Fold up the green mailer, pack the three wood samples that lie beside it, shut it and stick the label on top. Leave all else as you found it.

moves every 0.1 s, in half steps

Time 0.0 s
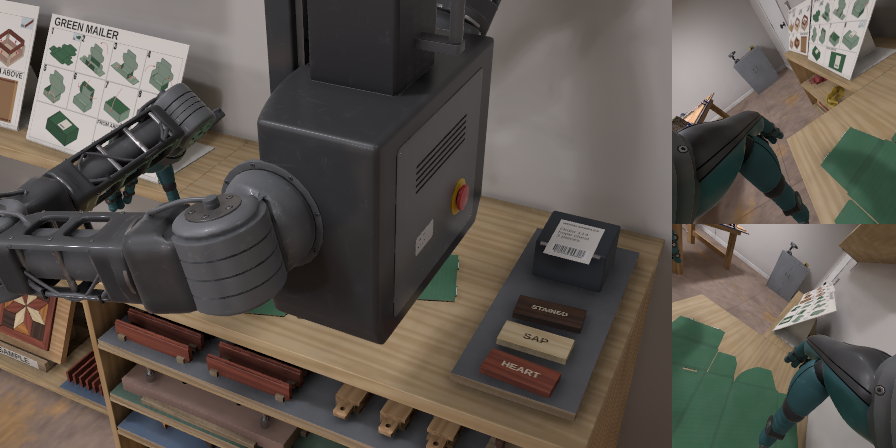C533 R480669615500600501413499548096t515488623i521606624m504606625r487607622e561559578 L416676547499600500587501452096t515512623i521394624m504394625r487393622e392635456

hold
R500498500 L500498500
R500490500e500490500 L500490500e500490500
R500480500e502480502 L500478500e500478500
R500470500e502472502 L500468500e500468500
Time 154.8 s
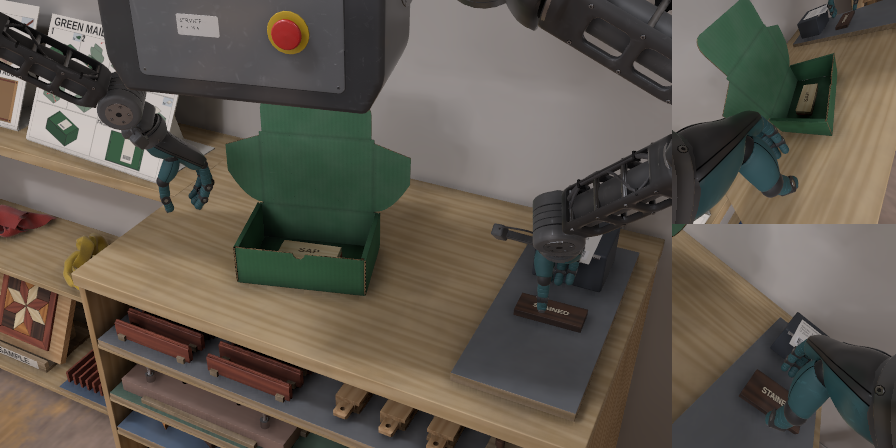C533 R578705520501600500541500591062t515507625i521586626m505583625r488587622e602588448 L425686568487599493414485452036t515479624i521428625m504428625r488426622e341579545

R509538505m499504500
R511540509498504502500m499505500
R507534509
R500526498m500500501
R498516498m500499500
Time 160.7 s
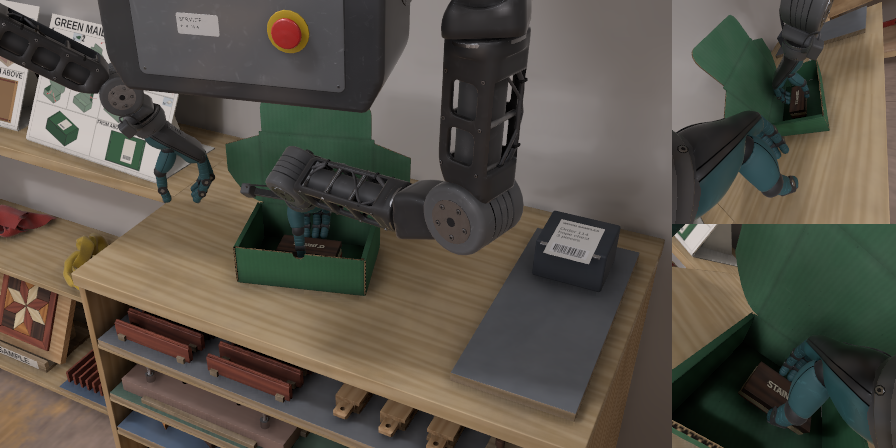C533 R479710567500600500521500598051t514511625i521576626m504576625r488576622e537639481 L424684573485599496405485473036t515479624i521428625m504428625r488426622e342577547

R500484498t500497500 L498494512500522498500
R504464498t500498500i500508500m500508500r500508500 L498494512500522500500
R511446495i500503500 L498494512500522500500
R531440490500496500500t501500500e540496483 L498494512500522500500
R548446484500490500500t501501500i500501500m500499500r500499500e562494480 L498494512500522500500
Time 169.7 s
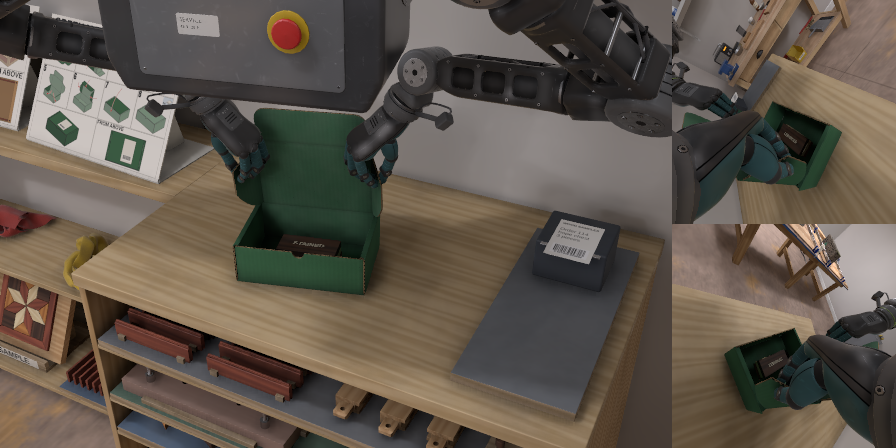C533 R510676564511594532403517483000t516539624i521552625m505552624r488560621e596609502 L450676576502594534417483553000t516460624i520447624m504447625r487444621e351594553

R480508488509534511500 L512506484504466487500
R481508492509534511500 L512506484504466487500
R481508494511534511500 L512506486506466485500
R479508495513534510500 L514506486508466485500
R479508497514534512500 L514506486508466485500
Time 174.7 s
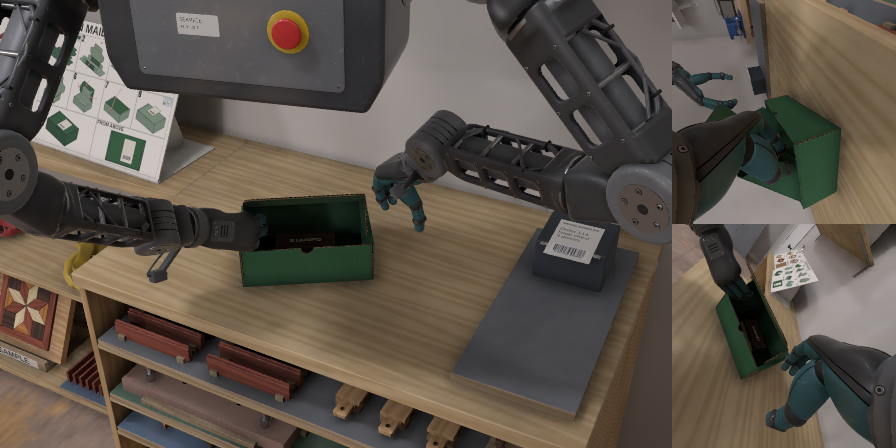C533 R520679541518597517444496583066t515507624i521587625m504588625r487588622e582612446 L451696560508545589401492513000t515459624i521446625m504447625r487444621e390611462

R508490501475526507500t500497500i500503500m500502500r500503500e492518515
R510490499475526507500t500495500i500505500m500505500r500505500e485520512
R508490497474526505500t500497500i500503500m500503500r500503500
R508488497472528506500t500494500i500505500m500506500r500505500
R508488499473528508500t500497500i500503500m500503500r500503500
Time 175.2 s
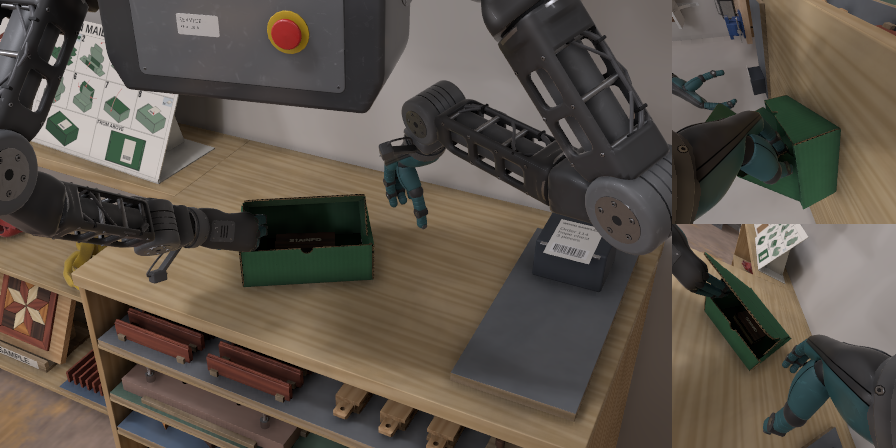C533 R523676540512599489467515593080t515499624i521594625m504595625r487595622e578618449 L451696560508545589401492513000t515459624i521446625m504447625r487444621e390611462

R508488499475526507500t500495500i500505500m500505500r500505500
R508488497476526505500
R506490497482518502500
R502496500t500499500
hold
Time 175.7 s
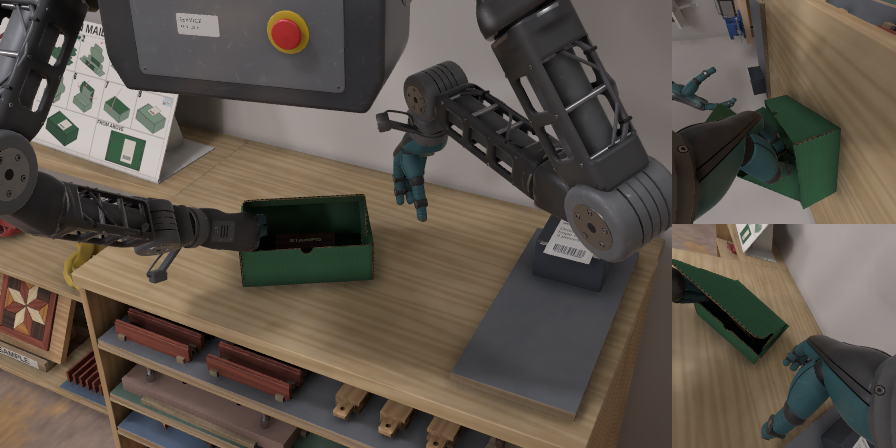C533 R524674539506596473481528594088t515495624i521598625m504598625r487599622e574622452 L451696560508545589401492513000t515459624i521446625m504447625r487444621e390611462

hold
R485500522500492500500t500498500i500502500m500502500r500502500
R465500545500484500500t500496500i500504500m500505500r500505500
R443500556502478502500
R428500552500476500500t500497499i500503499m500504500r500504500
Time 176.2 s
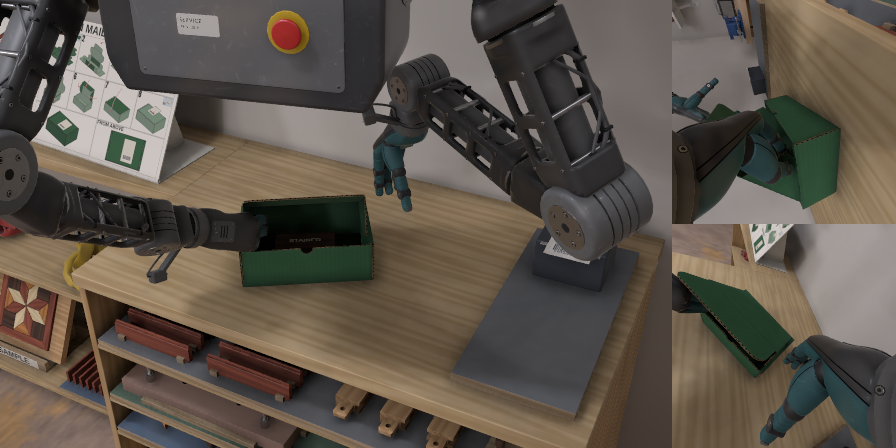C533 R515674548508596474469527591096t515491624i521603625m504603625r487603622e570628462 L451696560508545589401492513000t515459624i521446625m504447625r487444621e390611462

R417500545498478500500
R410502534498484498500t500497499i500503499m500503500r500503500
R403504514496492497500
R401506499492498497500 L500500500500498500500t501491497i500509497
R419510494490500497500 L502500498500492500500t500497499i500503499m500501500e513498492
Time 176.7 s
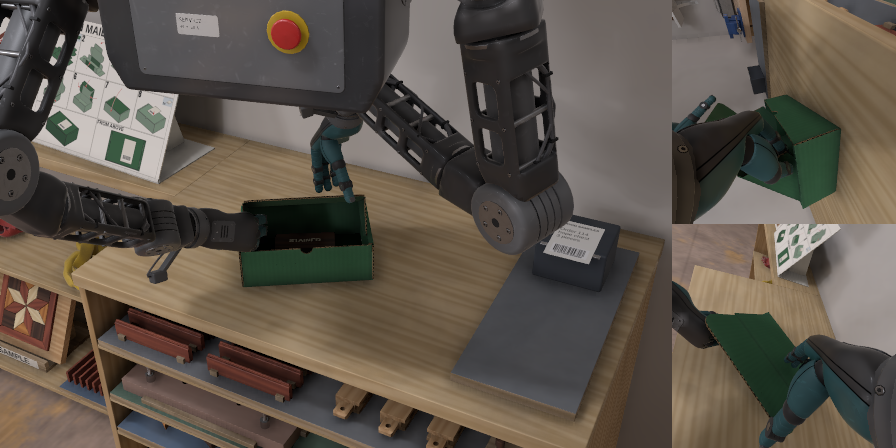C533 R490676553513594470461533586096t515488623i521605624m504606625r487607622e552638479 L451696560507545589401492511000t516459624i521445625m504447625r487444621e391611462

R441514497489500495500 L503500496500486500500t500501500i500499500m500499500r500499500e526494487
R470510500491500495500 L505500495500482498500t500503500i499497500m500497500r500496500
L507500493500480498500t500499500i499500500m500499500r500499500e553490475
L509498491500480500500t500501500i500498500m500498500r500498500e550488478
L509496489500482500500t500505500i500494500m500493500r500495500e546486478
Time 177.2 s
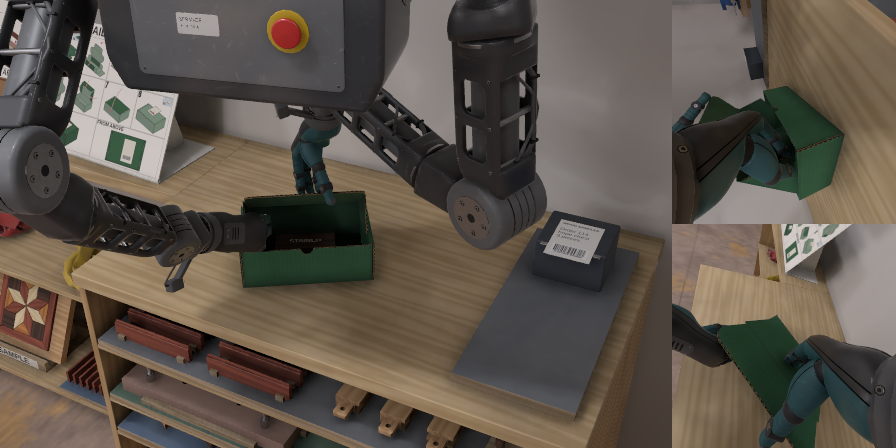C533 R485677553516592465462538584096t515488623i521605624m504606625r487607622e545639483 L452696558492545589400493494004t515463624i521443625m504444625r487441621e402609457

L506494487499488496500t500510500i500492500m500491500r500493501e536486481
Ri500501500 L504492483499492494500t500507500i500496500m500495500r500497501e522486485
L501488480499494494500t500507500i500495500m500494500r500495501e508482487
L500488472501496494500t500505500i500495500m500495500r500495500e500478486
L497484462503496492500t500505500i500494500m500494500r500494500e498472482
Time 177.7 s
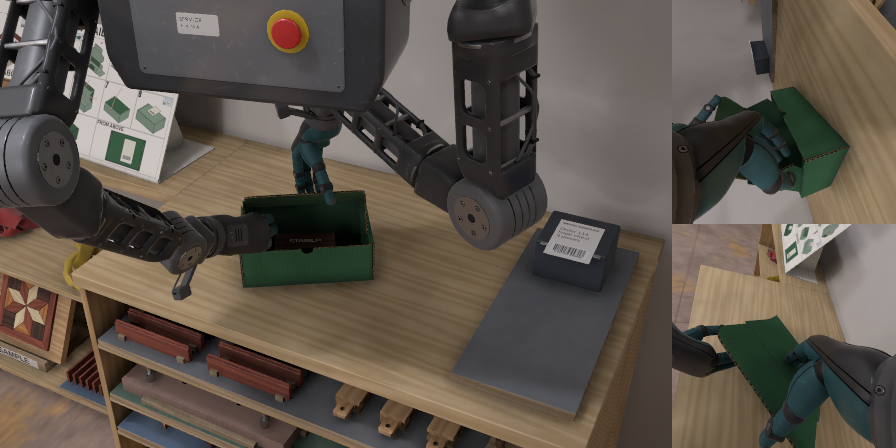C533 R485677553516592465462538584096t515488623i521606624m504606625r487607622e545639483 L452693552488546588401498488026t515474624i521433625m504433625r487432622e407604452

L486482455501494490500t500505500i500495500m500495500r500495500e491466479
L457486465501494490500e464470486
Ri499500500 L431490481501494490500t500504500i500496500m500497500r500497500e430480501
R498500500i499499500 L437488498495494493500m500498500e400486519
L461484507487496494500e387490535
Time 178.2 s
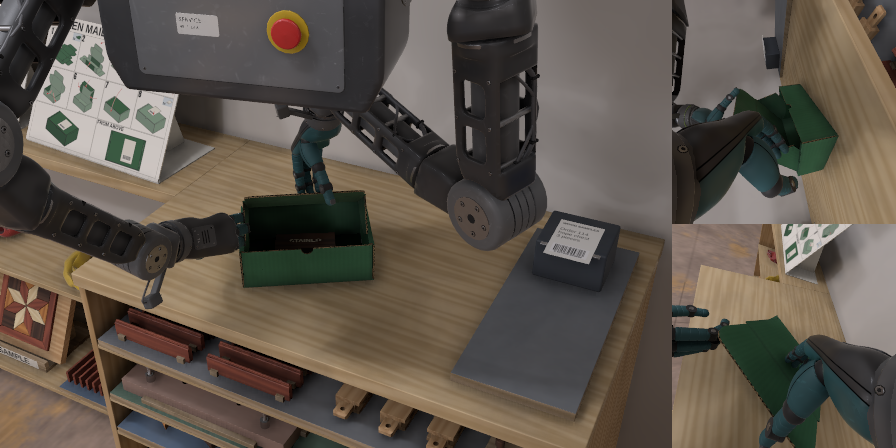C533 R485677553516592465462538584096t515488623i520606624m504606625r487607622e545639483 L441690546488549586402506483037t515479624i521427625m504427625r487427622e393597451

L475484511483496494500t500502500i500498500m500498500r500498500e391492544
L483486508481496496500m500498500r500498500e405492546
L489484507481496496500e421490546
Ri501499500 L491484507481496496500e433490545
L491484509481498496500t500502500i500498500m500498500r500498500e441490544
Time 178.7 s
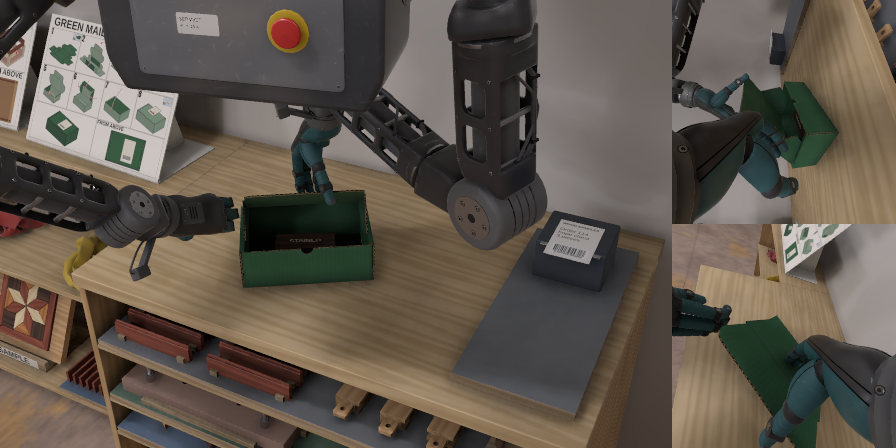C533 R485677553516592465462538584096t515488623i521606624m504606625r487607622e545639483 L437686548489564576402507479040t515481624i521425625m504425625r487425622e369594464

L489486511481498496500e451490539
Ri500497501 L487490512479498497500e458490536
Ri500495502 L487492512479496497500e464492535
Ri500493502 L488492520479498497500t500502500i500499500m500499500r500499500e456496552
Ri500493502 L486498530480500499500e435500593
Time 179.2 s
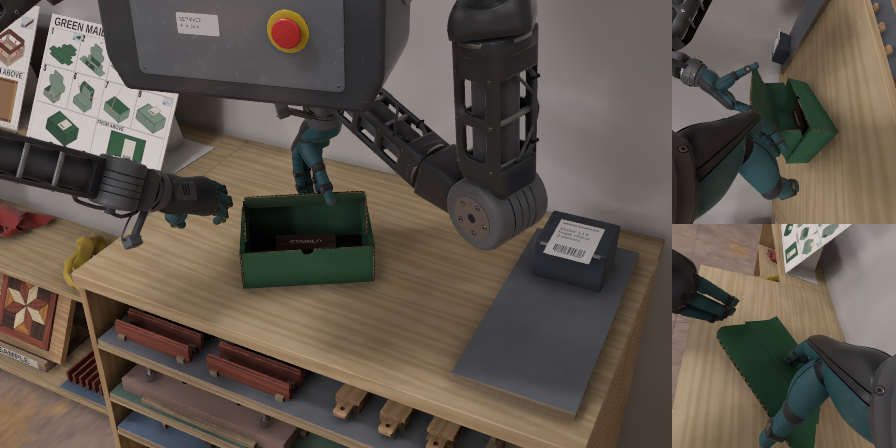C533 R485677553516592465462538584096t515488623i521601625m504606625r487607622e545639483 L435683552490577563403507477045t515483624i521423625m504423626r487423622e357592475

L483502537478502501500r500499500e424498629
Ri500495501 L481504543478502501500t500502500i500498500m500498500r500498500e432492642
Rt501500500i500495501 L480508561472502502500e446488664
Ri500494502 L478510581468504502500t500502500i500498500m500498500r500497500
Ri500496501 L483508569476504503500r500498500
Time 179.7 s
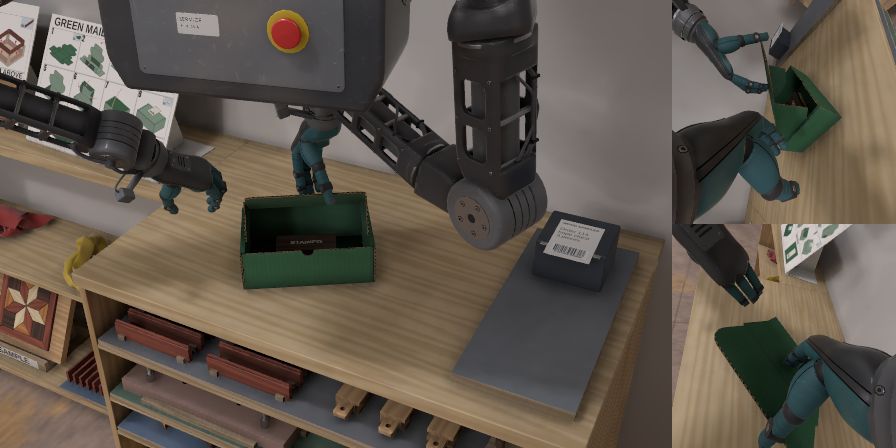C533 R485677553516593465462538584096t515487623i521597627m504606625r487607622e545639483 L430685567491589544402500480050t514486624i521421625m504421626r487420622e341590516

Ri500496501 L492506533486500502500
Rt500502501i500498500 L501504510
Ri500498500 L502502512496500501500
Rt499503501i500498500 L504502512496502499500e500494532
Ri500498501 L507502511496502499500e502492544
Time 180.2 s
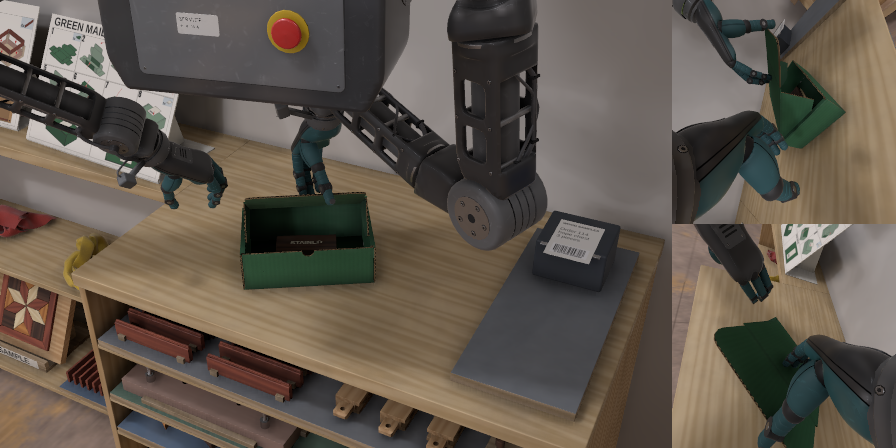C533 R485677553516592465462538584096t516486623i521597626m504606625r487607622e545639483 L430686571491592538402498480050t514486624i521421625m504420626r487419622e341588528

Ri500496501 L505500511496502499500e502488548
Rt499504501i500498501 L498502512496500501500e502484546
Ri500499500 L498502512494500501500e504484546
Rt499504501 L505502511e508488547
Ri500500499 L508502513496502499500e508486547
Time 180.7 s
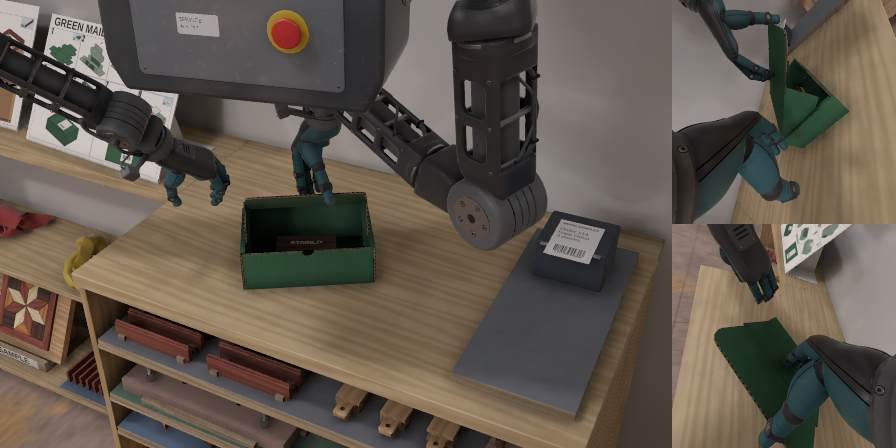C533 R485677553516592465462538584096t516487623i521597626m504606625r487607622e545639483 L431687574491593534402497481050t514486624i521421625m504420626r487419622e342584541

Ri500501500 L500500514496502501500e508482543
Ri500499500 L494500515496500502500e507482539
Ri500499500 L500502512494500501500e511486539
Rt499504501 L505504511494500499500e513488541
Ri500498501 L502502512e513484541
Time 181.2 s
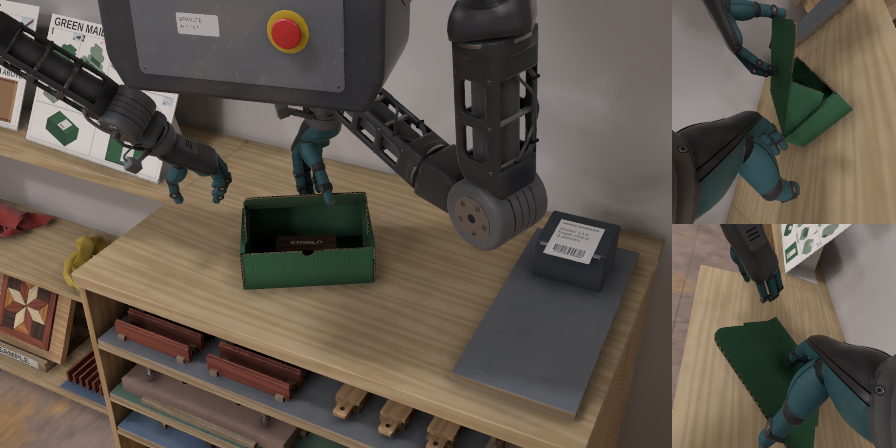C533 R485677553516592465462538584096t515488623i521597626m504606625r487607622e545639483 L431688577490595530402496481050t514486624i521421625m504420626r487419622e345580552

Rt499505500i500497501 L498502514496500501500t501502500i500498500m500498500r500498500e513480541
Ri500498501 L506502515494500501500e520482548
Ri500499500 L508504517492500501500e527480557
Ri500500499 L505506520494502501500t500501500e529478557
Ri500501500 L505506520494502501500e526482545
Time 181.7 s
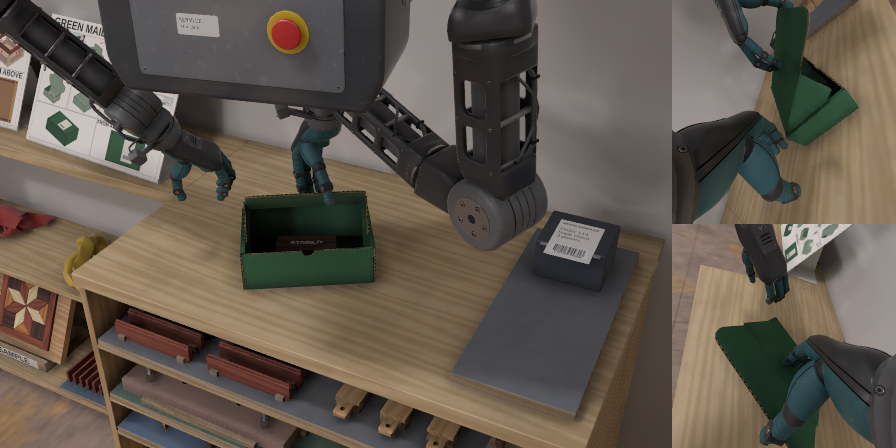C533 R485677553516593465462538584096t515491623i521598626m504606625r487607622e545639483 L432689581490596525402495482054t515488624i521419625m504419626r487418622e351575565

Ri500499500 L507506519494500501500e525486539
Ri500499500 L508506519494500501500e525486537
Ri500500499 L508504519494502501500e527488535
Ri500499500 L508504517494502499500e526490531
Ri500497501 L510506517494500499500e528490533
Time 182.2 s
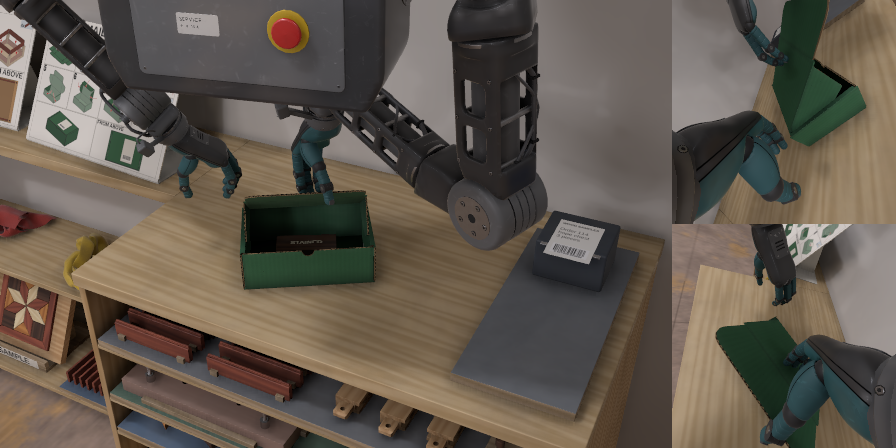C533 R485677553516592465462538584096t515491623i520598626m504606625r487607622e545639483 L434690585491598519402494483054t515488624i521419625m504419626r487418622e357572574

Ri500496502 L510506519492500501500t500502500i500498500m500498500r500498500e530490532
L525516537486502498500e551492548
Ri501498500 L545530567477504497500i500498500m500498500e586498570
Ri501500500 L568532576476504499500t500502500i500498500m500498500r500499500e606502575
Ri501501499 L581524568480502501500r500499500e609506563
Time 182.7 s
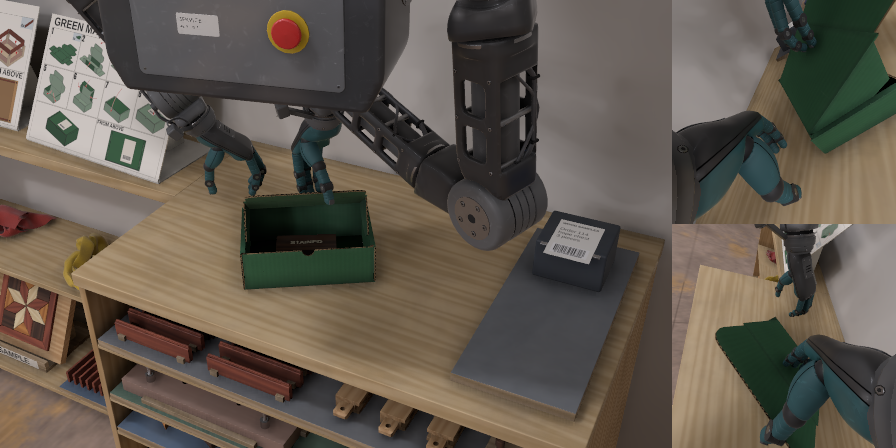C533 R485677553516593466462538585096t515491623i521598626m504606625r487607622e545639483 L446697598492600503401492487059t515490624i521416625m504416625r487416622e376571589

Ri501501500 L592520543488500500500e607510549
L602516521t500501500i500499500m500499500r500499500
Ri501501500 L607512502
L608510494
Ri501501499 L597510488
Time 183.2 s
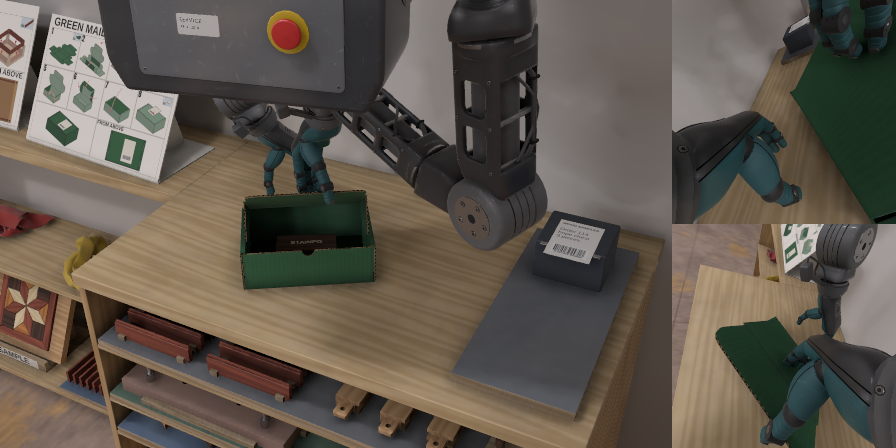C533 R485677553516592465462538584096t515491623i521599626m504606625r487607622e545639483 L474701601491600499401491487061t515491624i521415625m504415625r487415622e405574598

Ri500502499 L581510484500500498500
Ri500502499 L556510481
Ri500501500 L535508477500500498500
Rt500501501i500499501 L519508473
Ri500498501 L506508471500500498500
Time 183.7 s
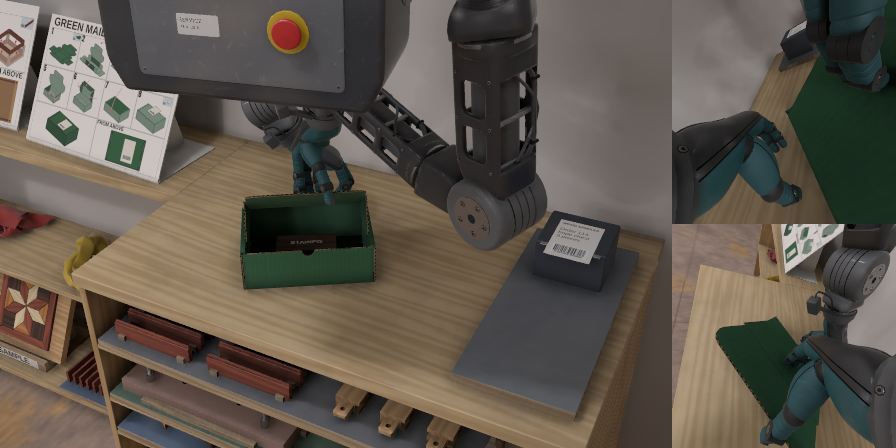C533 R485677553516592465462538584096t515490623i521600626m504606625r487607622e545639483 L485703595492600498401492488061t515491624i521415625m504415625r487415622e418577598

Ri500498500 L499504478
Rt500502500i500499500
Ri501500500
L500500500
Ri500499500
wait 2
Ri500498501
Ri500497501
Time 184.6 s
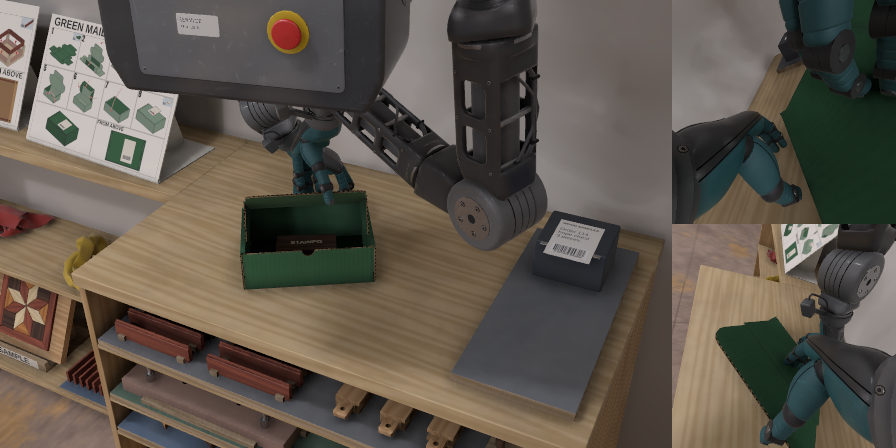C533 R485677553516592465462538584096t515491623i521600626m504606625r487607622e545639483 L485703593493600498401493487061t515491624i521415625m504415625r487415622e418577598

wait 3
Ri501498500
hold
hold
Ri500497501
hold
Ri500496501
Ri500495501
hold
hold
Ri500495501
hold
hold
Ri500494502
hold
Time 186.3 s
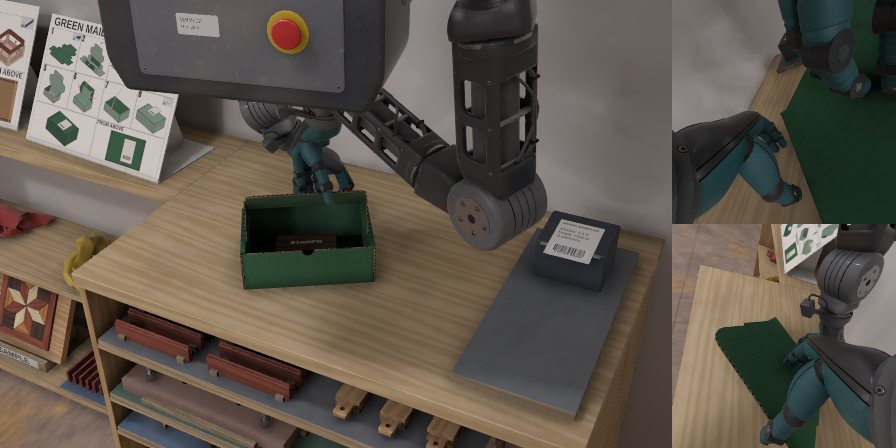C533 R485677553516593466462538585096t515491623i521598627m504606625r487607622e545639483 L485703593493600498401493487061t515491624i521415625m504415625r487415622e418577598

Ri500495501
Ri500497500
Ri500499500
hold
Ri501499500
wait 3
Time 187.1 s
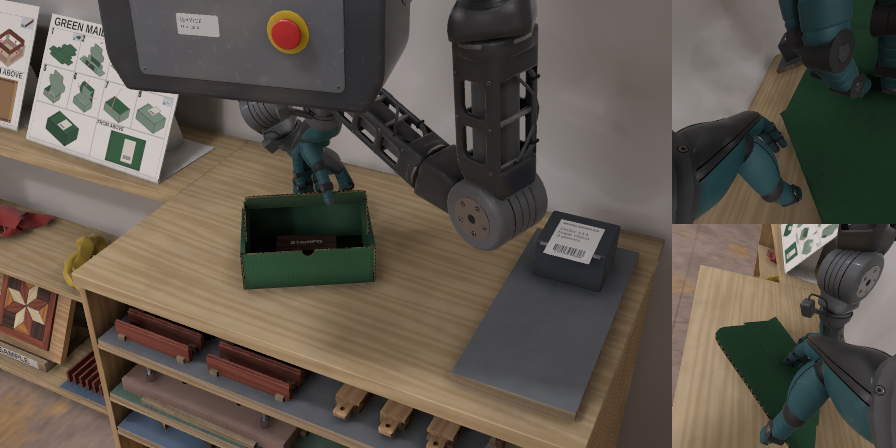C533 R485677553516593465462538584096t516491623i521599626m504606625r487607622e545639483 L485703593493600498401493487061t515491624i521415625m504415625r487415622e418577598

R500512502504500503500 L501500492
R502522502509500505500i500497501 L500502486500502498500
R504524499517500508500 L500502488
R502520498524500511500
R503520496528500513500 L502500498500500500500
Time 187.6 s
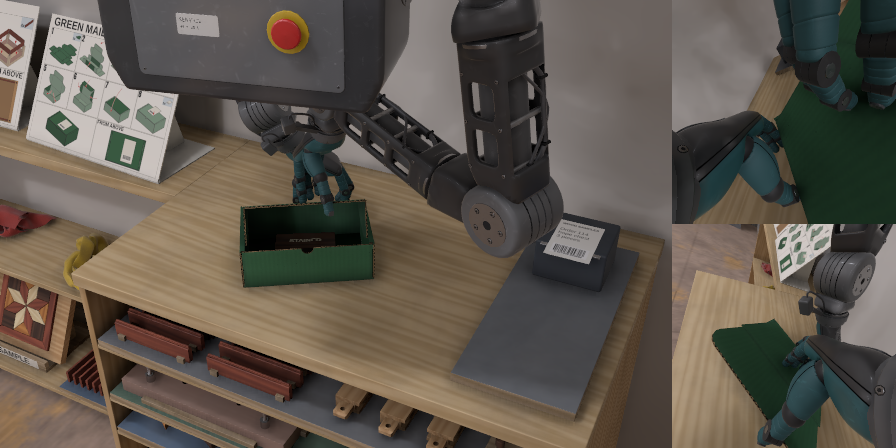C533 R485681553510597477460525588096t518489622i521597627m504606625r487607622e550638476 L485704591494600498401494488062t515491624i520414625m504415625r487415622e417578598

R503520496530502512500i499500500
R503518496530502512500t496504501 Li502501500
R503518496530500514500t495504501i500501500
R504518499530500514500i500506499
R506518501532500514500t494505501i501508498 Li502500501
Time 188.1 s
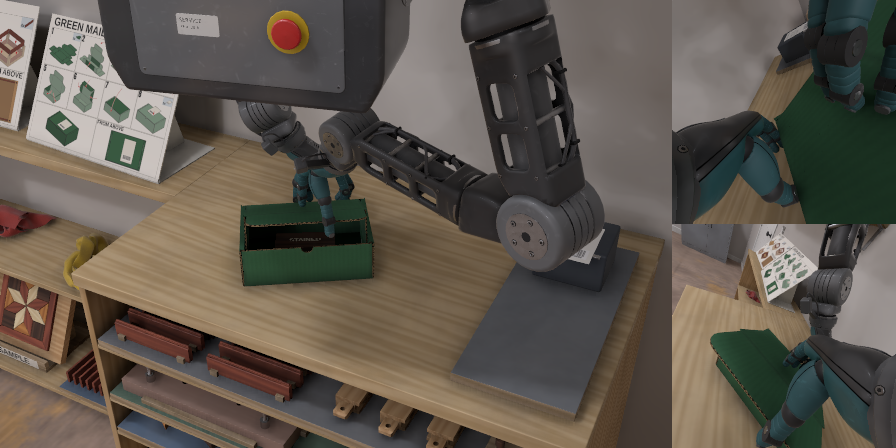C533 R485686552498600503460497591096t518487622i521599626m504606625r487607622e558633463 L485704592494600499401494487062t514491624i520415625m504415625r487415622e417578598

R505518505532500514500i500507498 Lt501501501i503500501
R505518507532500514500t493507501i500503499
R506516515532496516500 Lt502501500i503502500
R505516524533492518500t492509502i500499501m500498500r500498500 Li503499500
R504512534528492517500t491509502 Lt502495500i502502500m500502500
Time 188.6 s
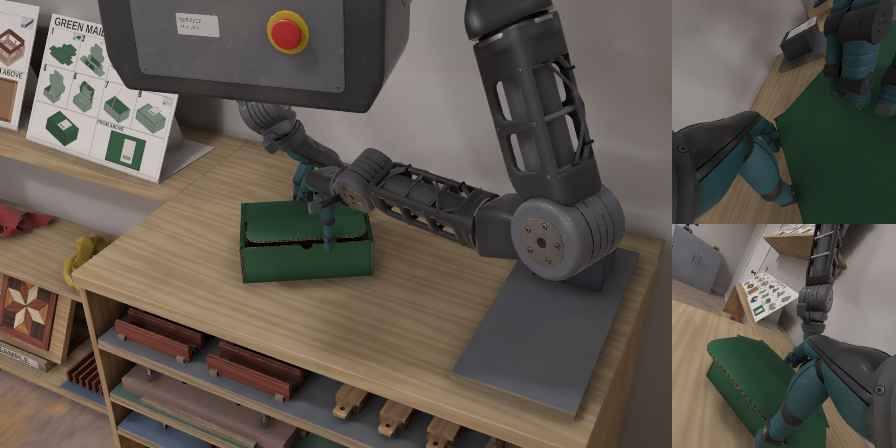C533 R485690553485595529461467586096t519486622i521605624m504606625r487606622e559629452 L485703594494600499401494486062t512491624i519413625m504415625r487415622e417578598

R503508536524492513500t489510502 Lt503488499i502506500m500504499
R503504524515494506500t491509501 Li502507500m500503499
Lt501496500m500501500
R501500506502498502500 Lt500510501i502498500m500496501
Li502497500
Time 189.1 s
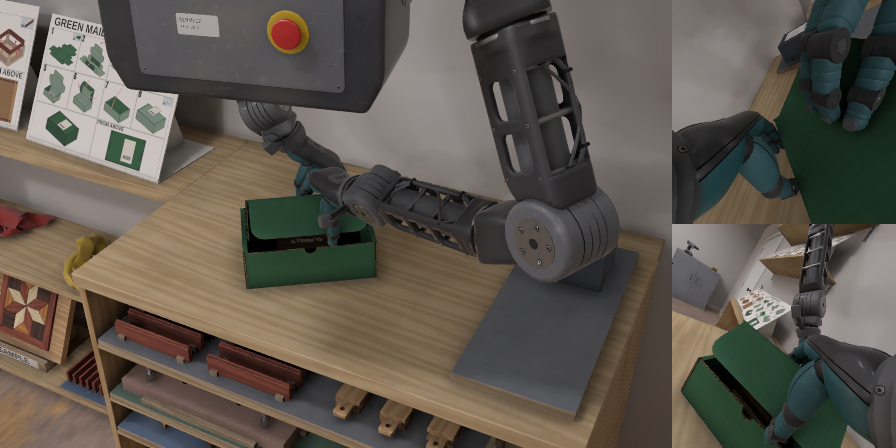C533 R485691557478590538460456580095t510493623i521602625m504604625r487605622e558630453 L485703592494600499401494487052t515484624i519417625m504417625r487415622e417578598

R502500504t499502501 Lt500508500i503497500
Li503498500
Rt501502501
Rt501502501
Rt502505501i500499500m500497500r500497500
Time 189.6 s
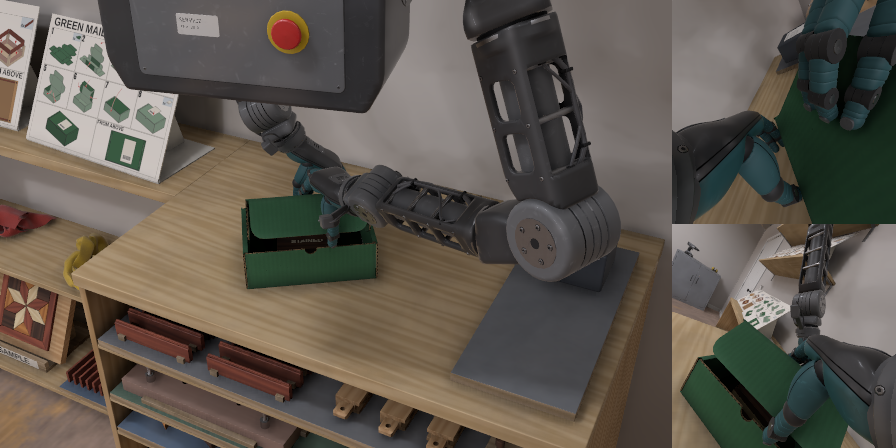C533 R485691557478590538460456580096t512492623i521602625m504604625r487605622e558630453 L485704592494600499401494487063t515492624i521413625m504414626r487415622e417578598

R500500514502494502500
R501502526506490503500t501505502i500502499m500496500r500496500 Li501501501
R502504532506488503500t500509502i500501500m500499500r500496500
R501506526504486503500t498511502i501501500 Li501502500
R503502520507486505500t499509501i501500500
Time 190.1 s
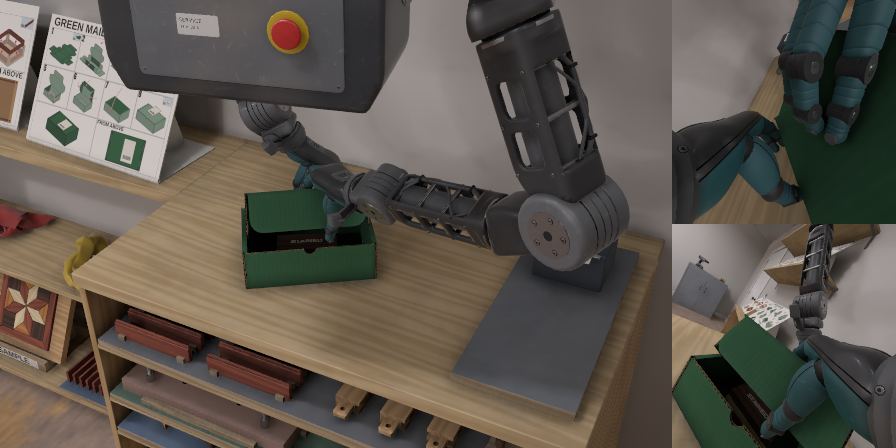C533 R485691563473588539454452575087t516498625i521600626m504601625r487599622e564631461 L485703592494600499401494487063t515492624i521413626m504414626r487415622e417578598

R502502514507486505500i500499500 Li501502500
R501502506502488502500t499503500m500499500r500499500 Li501502500
R502502504500492498500t499505500i500498500m500498500r500498500 L499500496
Rt498506500i500497501m500497500
Rt498507500i500496501m500497500r500498500
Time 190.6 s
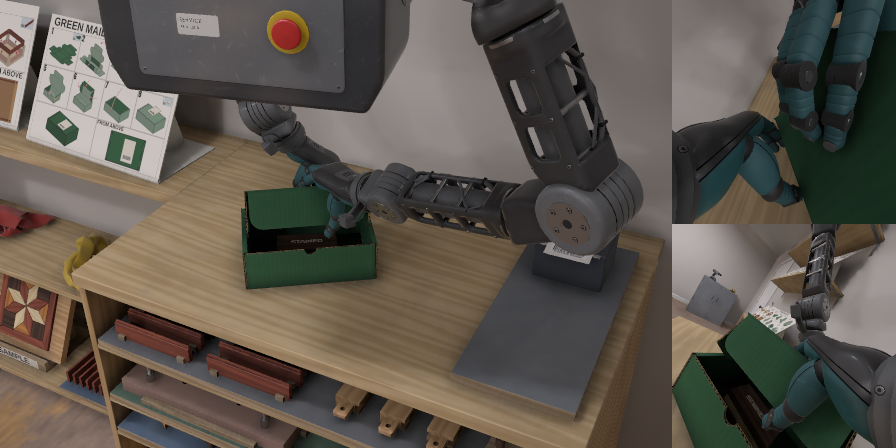C533 R485692564468587538449450570080t517504626i521599626m504599625r487597622e569630467 L485703592494600499401494487063t515492624i521414625m504414626r487415622e417578598

R500500500500500500500t498507500i500494501m500497500r500498500 L500500500500500500500
Rt498508500i500493501m500497500r500498500 Li500502500
Rt498509500i500491501m500496500r500497500
Rt499510499i500490501m500496500 Li500501500
Rt499510499i500488501m500496500r500497500
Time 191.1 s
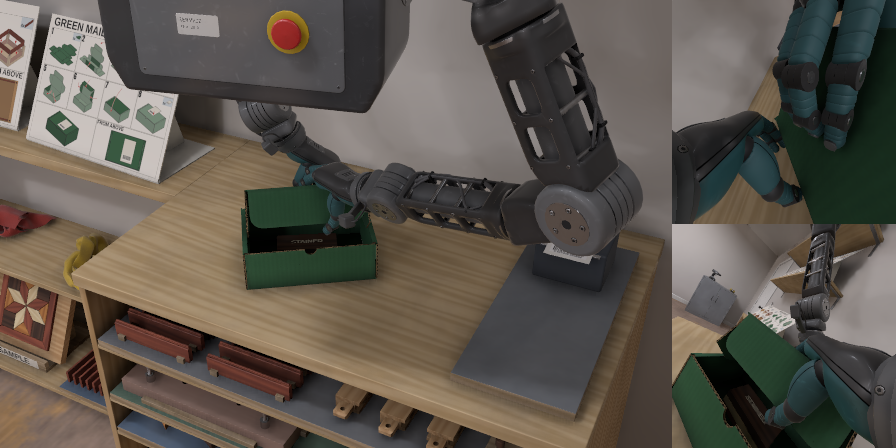C533 R485692564468587539449450570070t516510625i521597626m504593625r487593622e569630467 L485703592494600498401494487062t515492624i521416625m504414626r487415622e417578598

Rt500510499i500488500m500496500r500497500
Rt500506499m500496500r500495500
R500504498498498498500t500501500i500492500m500498500 Li500499500
R502504498t500499500i500494501m500499500r500498500
R501506496496496497500t500501500i500498500m500501500r500501500
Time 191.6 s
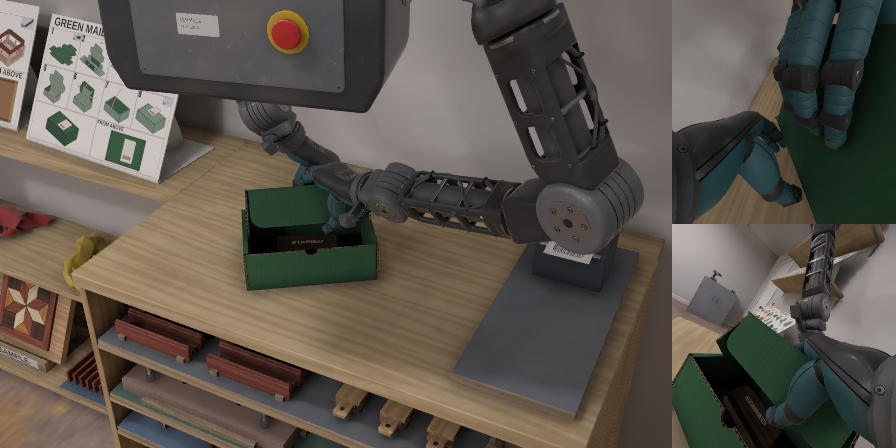C533 R485692564468587538449450570067t517511625i521596625m504591625r487588622e570630468 L485703592494600499401494488062t515492624i521415625m504414626r487415622e417578598

R499508496493494493500i500500501r500503500
R500506498489494491500t499503500i500499500r500501500
R498508496486494488500t497500500i500497501r500499500
R497510492482494484500t497506500i501491502m501496501
R498512486475496479500t498514499i501486502m501493500
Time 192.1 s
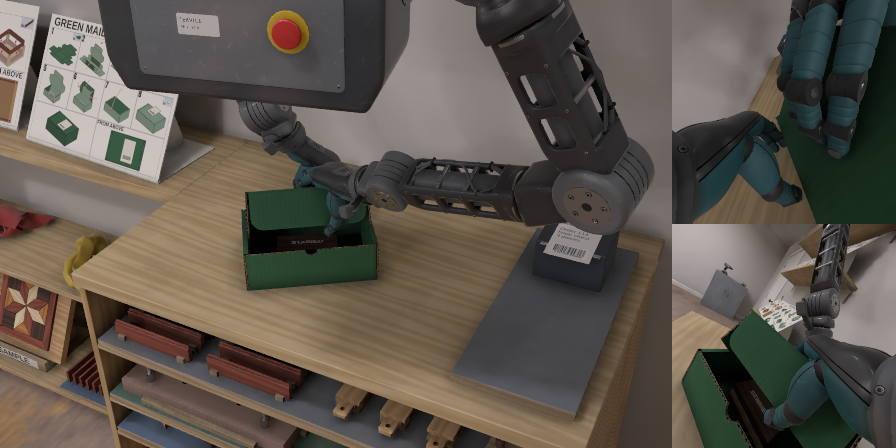C533 R485693563473592529443460572075t518508625i519602624m503595625r487589622e576628477 L485703592494600499401494487062t515492624i521415625m504414626r487415622e417578598

R498516484471500476500t498520498i501483502m501491500
R498518484468502472500
R498510488470502472500t498508499i500490501m501494500r500499500
R500510488470504472500t498500500i500495501m501497501
R500518486468504472500t499500500i500498501m500498501
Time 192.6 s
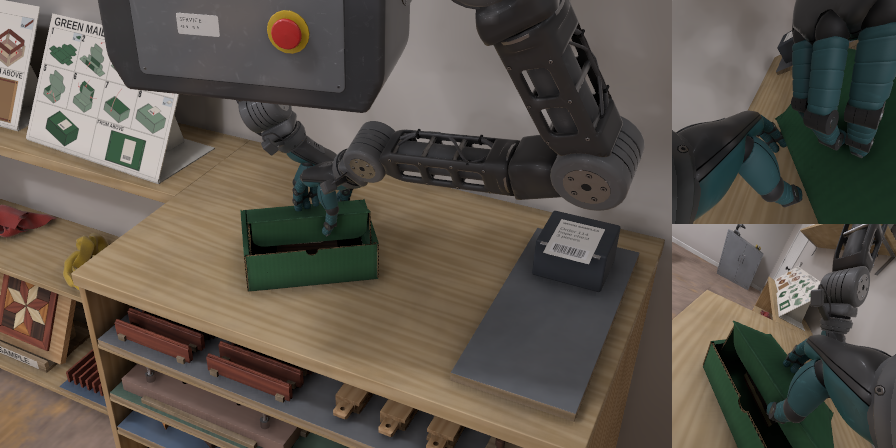C533 R485694560494599508441490580065t518515624i520596625m503594624r488588622e577628490 L485703592494600499401494487062t515492624i521415625m504414626r487415622e417578598

R498522488466502470500t499501500i500500501m500499500r500503500e471508560
R499524492468500474500t498503499i500501500m501500500r500505500
R502526498473500479500t495500499i501498500m502497501r500502500
R500516498t496496500i501494500m501493501
R500508498491498493500i501493500
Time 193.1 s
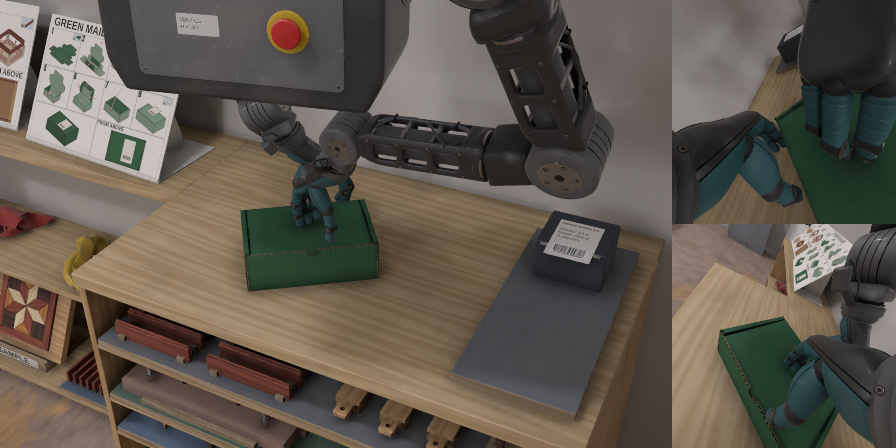C533 R485697559510599488443515580072t516509624i520598625m504595624r487591622e571629500 L485703592494600499401494487062t515492624i521415625m504414626r487415622e417578598

Ri501492501
R503508494496500497500t500496500i501491501
Ri501490502
Ri501489502 Lt500498500i500502500m500503500r500502500
R503494494i501489501 L498494502500498498500t500496500m500501500
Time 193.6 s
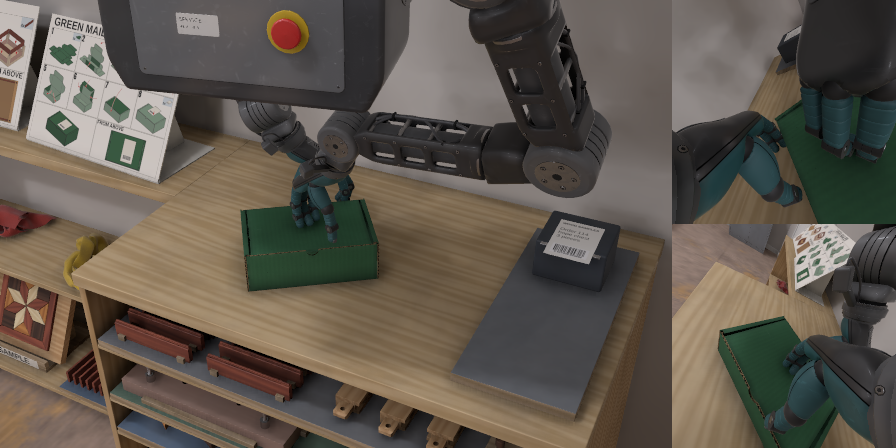C533 R485697559511599487442517580073t515504624i521595625m504590625r487591622e571629500 L485703592494600499401494488062t515492624i521415625m504415626r487415622e417578598

R505476491t500501500i500491501m500499500r500499500 L497486506499496496500t500499500m500501500
R517458494502500504500i500499500 L495482511501496494500t500498500i500501500m500501500r500503500
R541454493508500513500t500502500m500498500r500498500 L494480515501496494500t500493500i500505500m500503500r500505500
R570464481508498519500t500504500i500499499m500499500 L495482507499496494500t500496500m500505500
R592472476508498519500t500501500i500501499m500499500 L495484505499496494500t500496500i500505500m500505500r500505500
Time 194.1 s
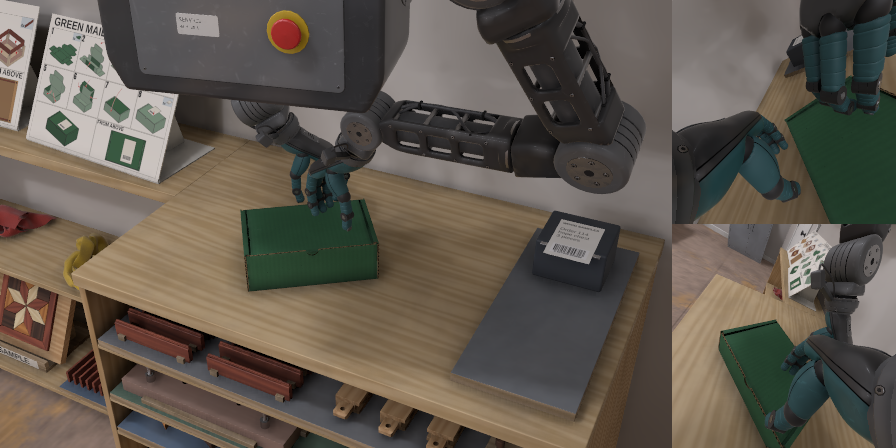C533 R493688556504599491441510580066t515506624i521587626m504588625r488589622e582624494 L484699594499600499401499484051t515485625i521420625m504419626r487420622e410576598

R603480471510500519500t500504500i500499500m500498500r500498500 L493484505499498494500t500496500i500505500m500506500
R605484468512500517500t500502500i500499500r500498500 L492484503498498496500t500498500i500501500m500501500r500505500
R599490457510498515500t500503500i500496500m500499500r500497500 L492484503t499500500i500501500m500502500r500501500
R592496444508496513500t500501500i500498500m500499500r500499500 L492484503500496498500t500499500i500501500r500505500
R579502427504496512500t500503500i500498500m500499500r500498500 L492486503499496496500t500493499i500505499m500503499
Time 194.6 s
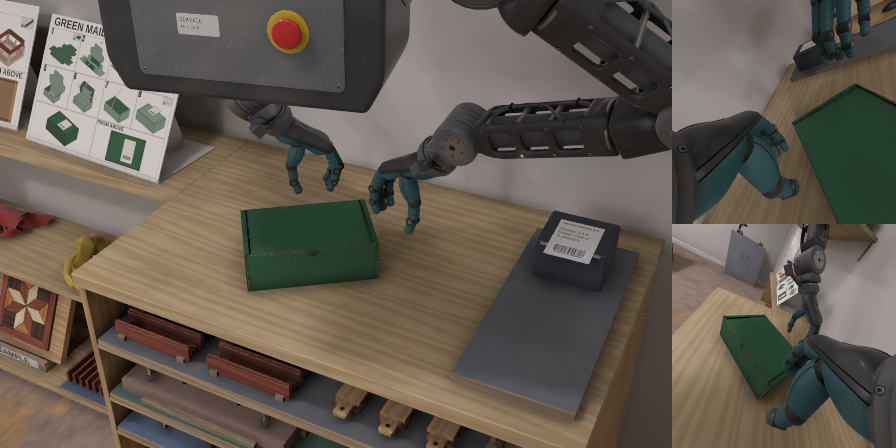C533 R520684545489599500439493579061t515509624i521584625m504586625r488586622e604600476 L482694595502600498402502481044t515483625i521424625m504424626r487426622e404574598

R568502419499494510500t500501500r500499500 L492486503t500495500i500505500m500506500r500505500
R559502414497494508500t500503500i500498500r500497500 L492486503500498498500t500496500i500504500r500504500
R553502409497494506500t500501500m500499500r500499500 L492484503499498496500t500497500i500503500m500505500r500505500
R538502420497496504500t500503500i500498500r500497500 L494488501498498496500t500496500i500504500m500506500
R525502446497496504500t500501500i500499500r500499500 L496494501t500496500i500504500m500506500
